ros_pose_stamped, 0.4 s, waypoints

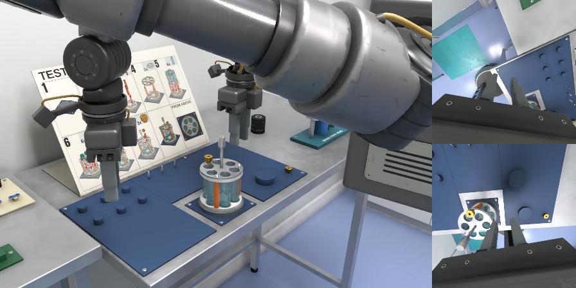R 424 -20 117, 0 0 -100, -2 -100 0, 27. L 451 331 145, 0 0 -100, 67 -74 0, 29. Base. Camera -13 726 492, 51 -76 -42, -83 -56 1
right_pose: {position: {x: 0.4239, y: -0.0195, z: 0.1166}, orientation: {x: -1.000, y: 0.009, z: -0.002, w: 0.002}}
right_gripper: {position: 0.0266}
left_pose: {position: {x: 0.4513, y: 0.3306, z: 0.1451}, orientation: {x: -0.934, y: -0.358, z: 0.001, w: 0.000}}
left_gripper: {position: 0.0286}
base: {forward: 0.0000, left: 0.0000, turn_left: 0.000}

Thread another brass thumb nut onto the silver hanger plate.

right_pose: {position: {x: 0.3960, y: -0.0780, z: 0.0907}, orientation: {x: -0.988, y: -0.152, z: 0.000, w: 0.001}}
left_pose: {position: {x: 0.4514, y: 0.3304, z: 0.1451}, orientation: {x: -0.934, y: -0.358, z: 0.001, w: 0.000}}
base: {forward: 0.0001, left: 0.0000, turn_left: 0.000}
